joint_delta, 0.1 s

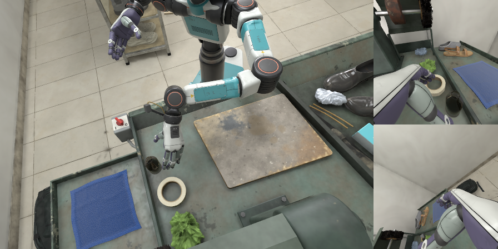R joints 1 142 50 136 -121 57 28, 549 -66 401, 74 67 -10, 60 -71 -38, 93, tips 15 -10 122, 21 103 119, 4 105 123, -13 105 119, -28 101 98. L joints 109 37 -88 91 49 -75 118, 763 135 139, 38 -38 -84, -67 -74 3, 93, tips 15 10 122, 21 -103 119, 4 -105 123, -13 -106 119, -28 -102 98. Torso joints 137. Camera 952 431 904, -38 -30 -87, -45 89 -11

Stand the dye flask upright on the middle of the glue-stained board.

R504499501499505499496500 L511489484500490499498500 T498
